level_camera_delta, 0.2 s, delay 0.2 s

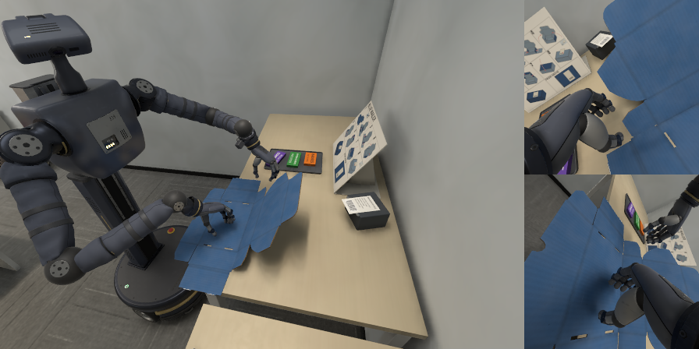R -197 688 571, 30 93 -22, 55 2 83, 54, tips 15 12 125, 21 81 126, 4 81 125, -12 81 122, -28 83 109. L -29 627 783, -13 98 -13, -97 -10 24, 46, tips 15 -18 124, 21 -77 125, 4 -81 125, -12 -81 122, -27 -84 109. Base. Camera 721, -4 62 79, 100 6 0

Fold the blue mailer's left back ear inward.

R521504503520480528497t500501500i500499500m500499500r500500500l501500500 L498535494487500504506t500504500i500498500m500501500r500500500l500500500 B500500500
